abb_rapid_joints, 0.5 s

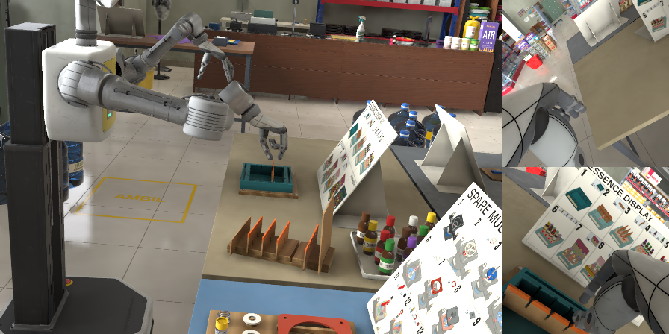R joints 75 46 -79 120 35 -89 99, 658 -78 111, 15 -4 -99, 98 -11 16, 5, tips 16 36 134, 17 65 136, 7 48 79, -11 43 71. L joints 1 73 34 133 78 -97 33, 453 501 246, 0 0 -100, -100 0 0, 104, tips 9 10 133, 25 -112 135, 7 -113 135, -11 -113 131. Torso joints 631. Base. Camera 447 -1812 655, 7 94 -32, 100 -5 7
T_ROB_R: MoveAbsJ [75.4,45.9,-79.4,119.5,35.1,-88.9,98.6], vmax, fine, tool0;
T_ROB_R: g_MoveTo 4.5;
T_ROB_R: Set_thumb [16.1,35.8,134.1];
T_ROB_R: Set_index [17.0,65.3,135.6];
T_ROB_R: Set_middle [7.1,47.7,78.6];
T_ROB_R: Set_ring [-10.8,43.5,71.3];
T_ROB_L: MoveAbsJ [1.3,73.1,34.4,132.8,78.0,-97.4,32.6], vmax, fine, tool0;
T_ROB_L: g_MoveTo 103.7;
T_ROB_L: Set_thumb [8.8,9.9,133.1];
T_ROB_L: Set_index [24.9,-112.5,134.8];
T_ROB_L: Set_middle [6.5,-112.6,135.3];
T_ROB_L: Set_ring [-11.3,-113.2,131.3];
Set_torso [631.2];
Set_base [0.0,0.0,0.0];

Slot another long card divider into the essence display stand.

T_ROB_R: MoveAbsJ [72.8,62.9,-76.2,124.8,38.3,-81.7,93.3], vmax, fine, tool0;
T_ROB_R: g_MoveTo 3.9;
T_ROB_R: Set_thumb [16.3,35.6,133.9];
T_ROB_R: Set_index [17.0,66.0,134.9];
T_ROB_R: Set_middle [7.1,47.3,80.0];
T_ROB_R: Set_ring [-10.8,43.5,71.4];
T_ROB_L: MoveAbsJ [1.4,73.3,34.4,132.6,78.2,-97.4,32.6], vmax, fine, tool0;
Set_torso [629.3];
Set_base [0.0,0.2,0.0];
